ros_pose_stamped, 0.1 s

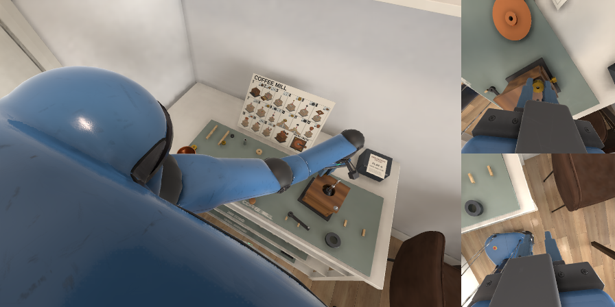R 366 -404 173, 26 2 -97, 9 -100 0, 28. L 639 13 136, 0 0 -100, 78 -63 0, 23. Base. Camera 81 47 882, 40 37 -84, 67 -74 0
right_pose: {position: {x: 0.3660, y: -0.4041, z: 0.1728}, orientation: {x: -0.990, y: -0.044, z: -0.131, w: 0.005}}
right_gripper: {position: 0.0282}
left_pose: {position: {x: 0.6385, y: 0.0131, z: 0.1359}, orientation: {x: 0.902, y: 0.433, z: -0.002, w: 0.001}}
left_gripper: {position: 0.0226}
base: {forward: 0.0000, left: 0.0000, turn_left: 0.000}

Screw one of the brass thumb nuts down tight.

right_pose: {position: {x: 0.3664, y: -0.4039, z: 0.1727}, orientation: {x: -0.990, y: -0.044, z: -0.130, w: 0.005}}
left_pose: {position: {x: 0.6398, y: 0.0136, z: 0.1357}, orientation: {x: 0.978, y: 0.208, z: -0.005, w: 0.001}}
left_gripper: {position: 0.0166}
base: {forward: -0.0001, left: -0.0001, turn_left: 0.000}
